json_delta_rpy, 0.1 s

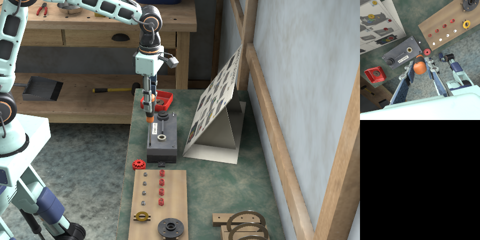R 446 198 243, -1 0 -100, -6 -100 0, 32. Base. Camera 799 -1054 1051, -16 81 -56, 98 22 3

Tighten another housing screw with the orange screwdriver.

{"arm": {"position": {"x": 0.6, "y": 0.9, "z": 0.0}, "rotation": {"roll": -0.5, "pitch": 0.2, "yaw": -6.3}, "grip": 0.16}}
